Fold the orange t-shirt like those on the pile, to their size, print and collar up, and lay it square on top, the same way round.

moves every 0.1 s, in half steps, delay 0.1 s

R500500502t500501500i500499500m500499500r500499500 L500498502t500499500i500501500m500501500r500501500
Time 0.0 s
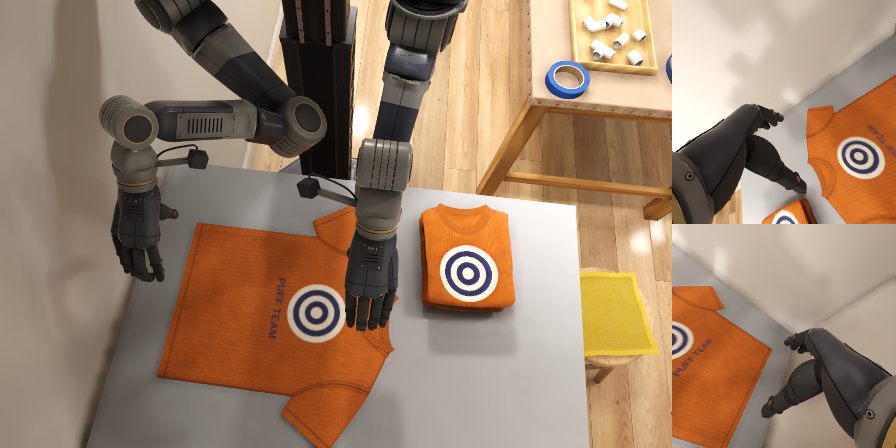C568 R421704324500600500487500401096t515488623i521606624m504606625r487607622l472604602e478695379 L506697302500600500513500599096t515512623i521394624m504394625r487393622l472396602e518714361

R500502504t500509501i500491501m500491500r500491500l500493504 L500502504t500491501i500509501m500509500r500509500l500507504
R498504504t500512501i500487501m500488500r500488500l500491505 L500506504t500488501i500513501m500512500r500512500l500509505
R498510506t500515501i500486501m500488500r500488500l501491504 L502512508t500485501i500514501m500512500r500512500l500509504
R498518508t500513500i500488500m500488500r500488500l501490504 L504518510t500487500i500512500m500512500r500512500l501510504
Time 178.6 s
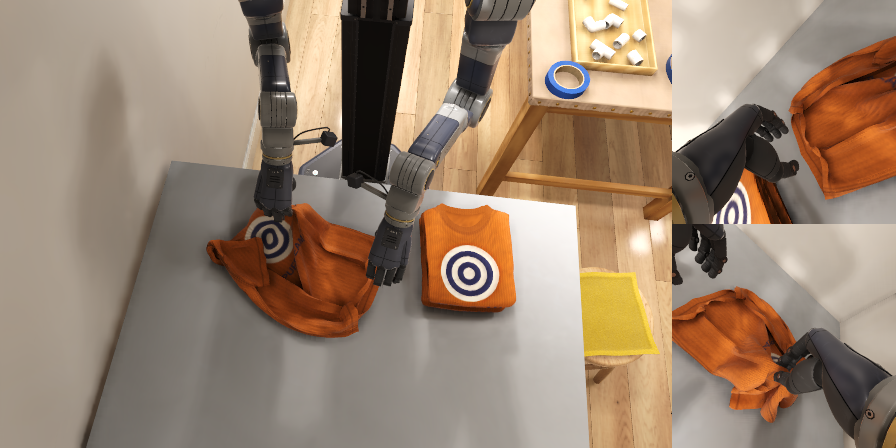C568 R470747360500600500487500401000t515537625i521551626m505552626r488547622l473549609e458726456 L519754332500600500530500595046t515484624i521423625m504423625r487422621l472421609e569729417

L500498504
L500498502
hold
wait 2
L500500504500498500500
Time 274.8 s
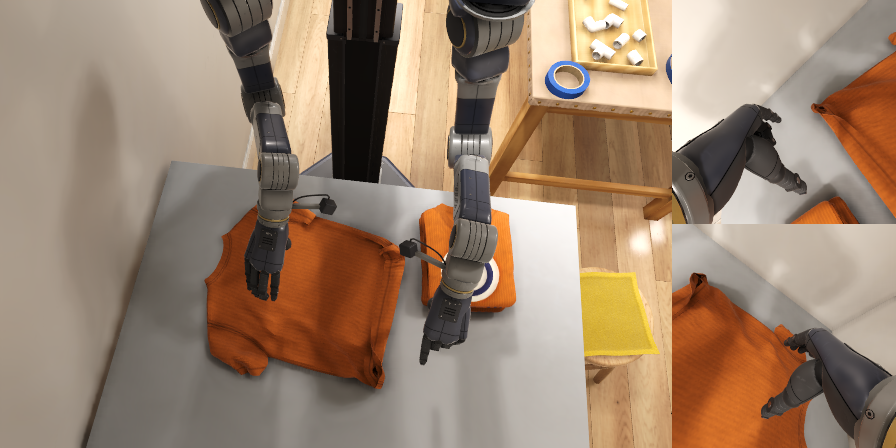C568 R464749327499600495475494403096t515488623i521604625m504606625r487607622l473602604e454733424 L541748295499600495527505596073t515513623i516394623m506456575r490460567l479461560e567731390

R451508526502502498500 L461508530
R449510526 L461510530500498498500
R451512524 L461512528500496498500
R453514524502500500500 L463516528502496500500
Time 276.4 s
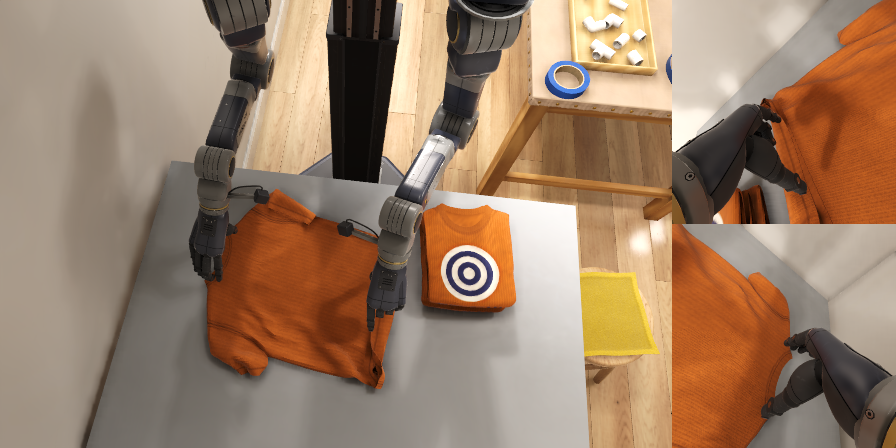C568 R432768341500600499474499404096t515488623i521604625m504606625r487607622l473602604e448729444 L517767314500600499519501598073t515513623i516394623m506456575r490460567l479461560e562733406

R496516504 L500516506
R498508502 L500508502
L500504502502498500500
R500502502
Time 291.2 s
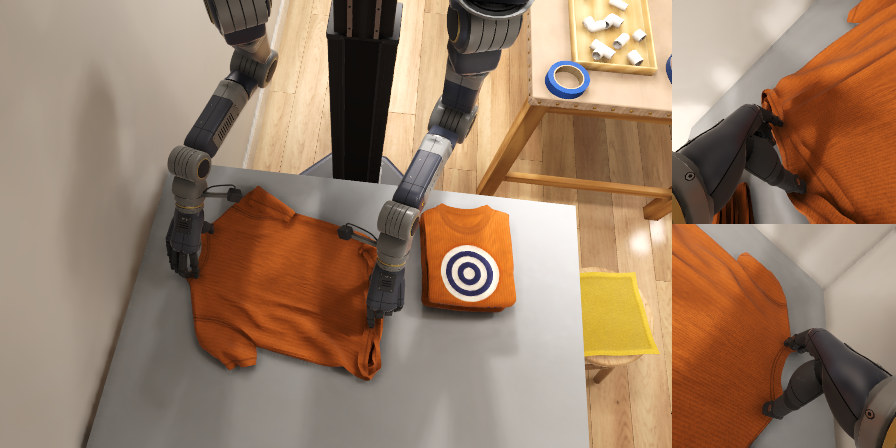C568 R417775345500600497474497403096t515491622i521604625m504607625r487607622l472603603e449729445 L518774315500600498518502598066t516510623i516403626m506456575r490460567l479461560e561733409

Lt499501501i499500500
Lt499502500
hold
Li500499500
Li500499499
Li500498499
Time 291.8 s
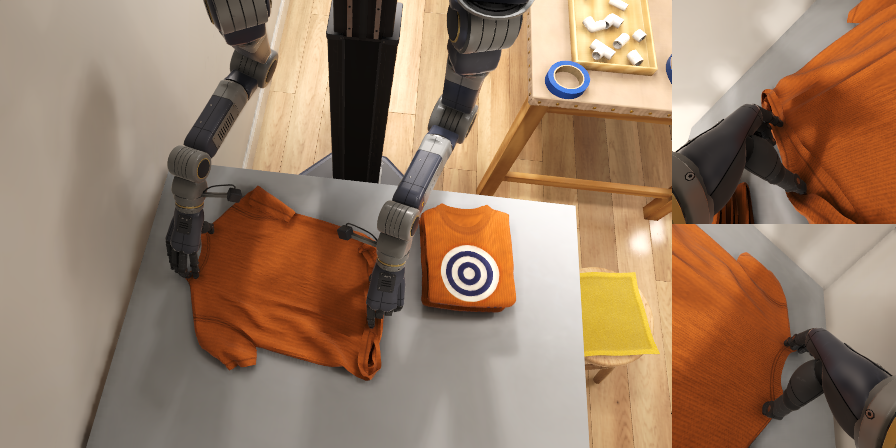C568 R417775345500600497474497403096t515491622i521604625m504607625r487607622l472603603e449729445 L518774315500600498518502598068t515512623i515403626m506456575r490460567l479461560e561733409

hold
Rm498498501
hold
Lt500501499i499500500
hold
L502500500t500500499i499501500
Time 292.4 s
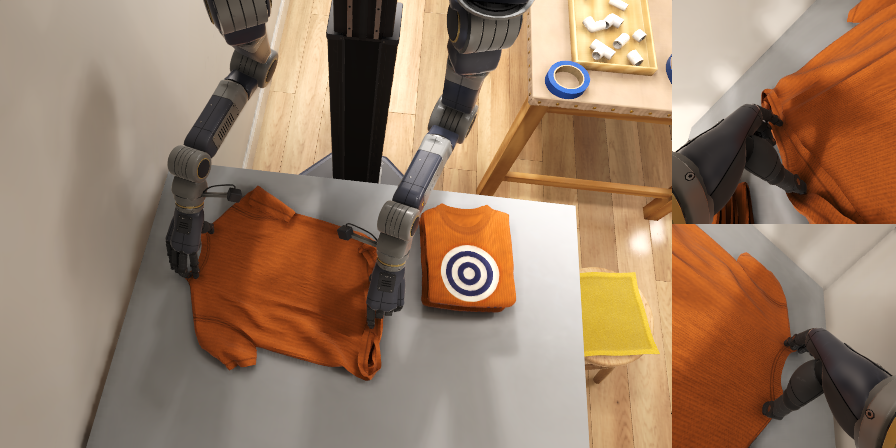C568 R417775345500600497474497403096t515491622i521604625m504607625r487607622l472603603e449729445 L518774315500600499518501598068t515512622i515402625m506456575r490460567l479461560e561733409

Rt502501501 L504502500t500500501
L504502498
L506500498i500502501
Rm499498500 L510500498
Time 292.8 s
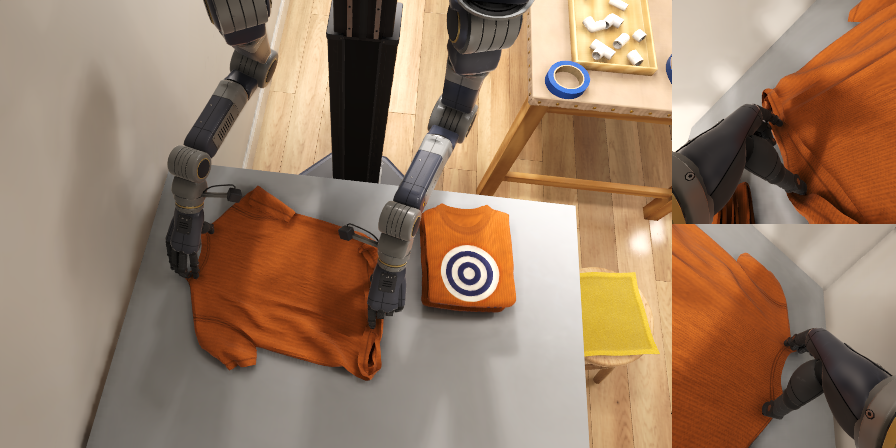C568 R417774345500600497474497403096t515491622i521604625m504606625r487607622l472603603e449729445 L519774314500600498518502598068t515513623i515402626m506456575r490460567l479461560e561733409

L512502499
L512502499
L512502499
L514502497i499501500
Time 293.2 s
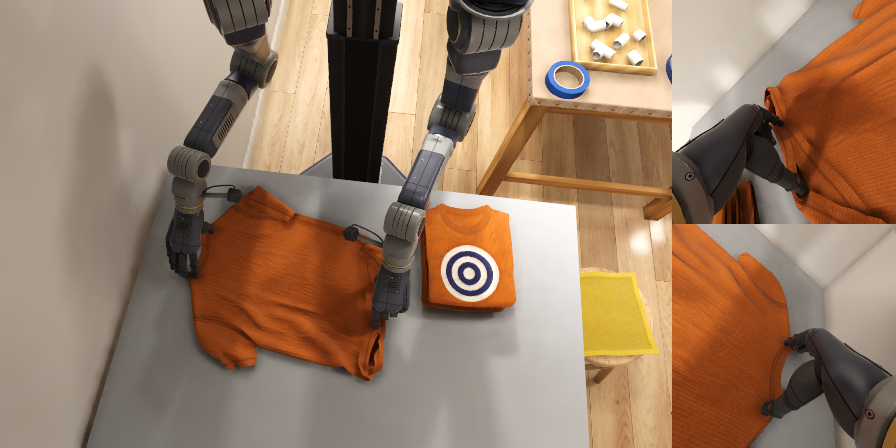C568 R417775345500600497474497403096t515491623i521604625m504606625r487607622l472603603e449729444 L521774314500600498518502598068t515512623i516403626m506456575r490460567l479461560e561733410

L516502497
L516502497i499500499
Rm499498501 L516500499
L514500499
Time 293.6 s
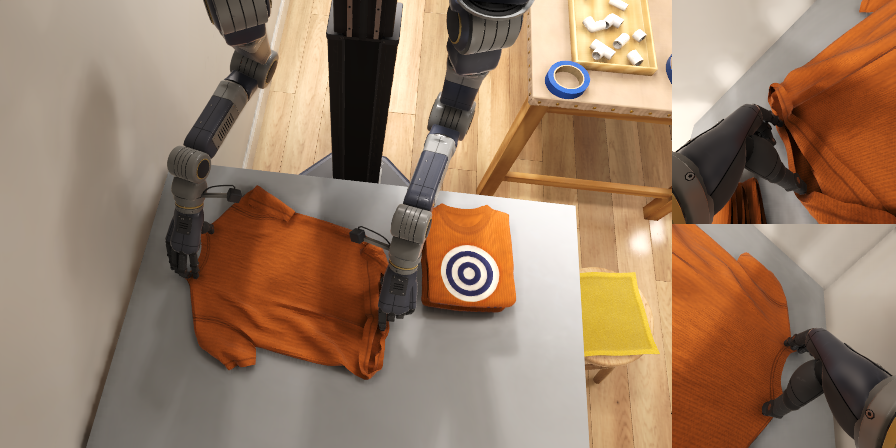C568 R417775345500600497474497403096t515491623i521604625m504606625r487607622l472603603e449729444 L525774313500600499518501598068t515512623i515403625m506456575r490460567l479461560e560733411

L514500497
L514502497i499501501
L514502497
L512502499i500503501
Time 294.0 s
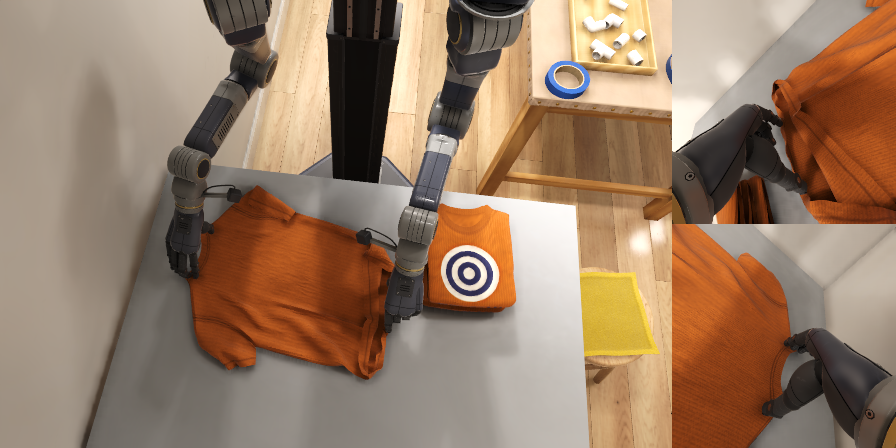C568 R417774345500600497474497403096t515491623i521604625m504606625r487607622l472603603e449729445 L528774312500600499518501598069t516513623i515402626m506456575r490460567l479461560e560733411

Rt502501500 L512502499
L510500498t498499500i500501500
L508500500
Rt502502501 L508500500i500499500
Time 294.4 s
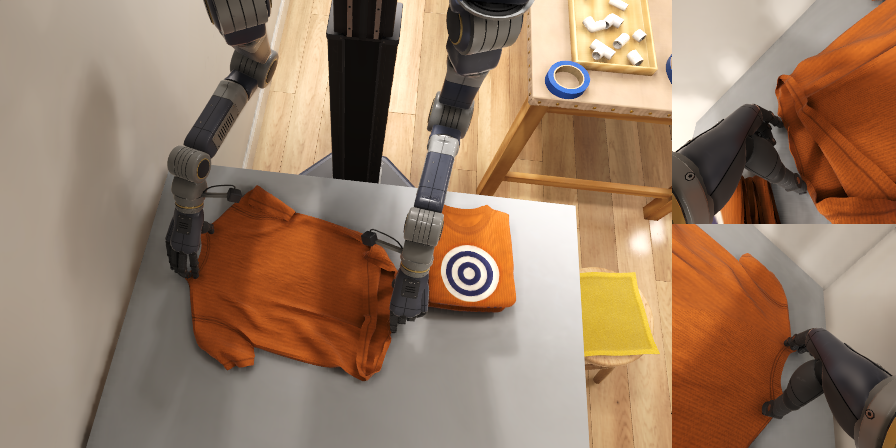C568 R417774345500600497474497403096t516491622i521604625m504606625r487607622l472603603e449729445 L531775312500600499518501598067t515512623i515404626m506456575r490460567l479461560e560733411

L506500498t500501500i500493498
L504500498i501491498
Lt501500500
Rt502501500 Li500496499
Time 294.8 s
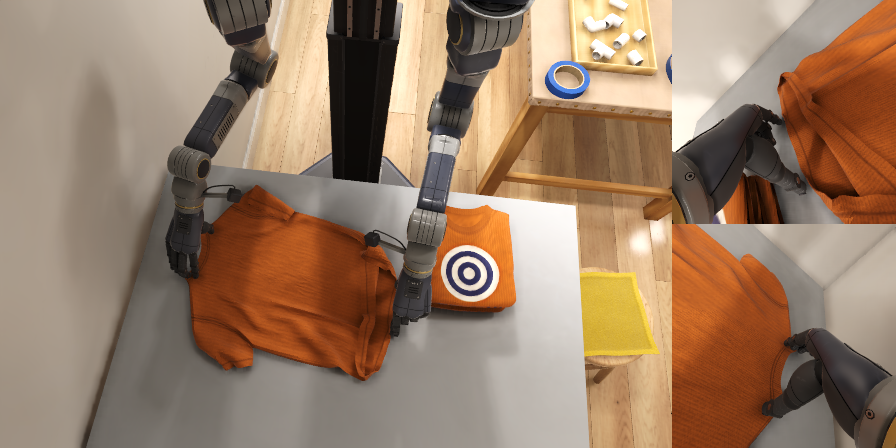C568 R417774345500600497474497403096t516491623i521604625m504606625r487607622l472603603e449729445 L532775311500600499518501598072t515512623i516395624m506456575r490460567l479461560e560733411

hold
hold
Rt502502501
Rt502501501m500498501
hold
Rt502501500
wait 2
Rm499499500
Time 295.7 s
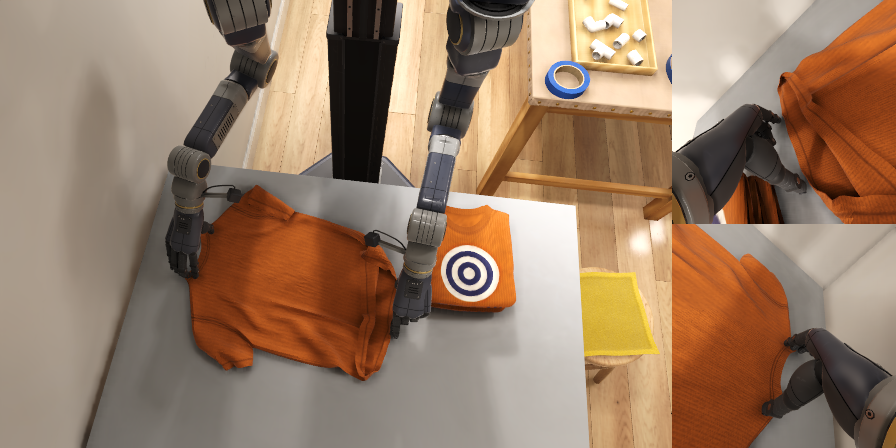C568 R417774345499600497474497403096t516491622i521604625m504606626r487607622l472603603e449729445 L532775311500600499518501598072t515512623i515394624m506456575r490460567l479461560e560733411

Rt502502501
hold
hold
hold
Rt502501500
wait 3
